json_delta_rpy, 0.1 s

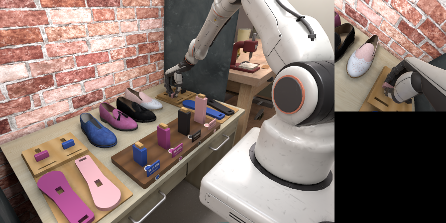R 710 -335 45, -1 1 -100, 100 1 -1, 10, tips 21 51 176, 34 81 179, 9 83 178, -14 58 91, -30 56 82. Base. Camera 28 453 495, 60 -64 -48, -73 -68 0

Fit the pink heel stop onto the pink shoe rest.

{"arm": {"grip": 0.00, "middle": {"middle_x": -0.3, "middle_y": -0.9, "middle_z": 0.0}, "ring": {"ring_x": 0.1, "ring_y": -0.1, "ring_z": -2.6}, "little": {"little_x": -0.2, "little_y": 1.1, "little_z": -1.9}}}
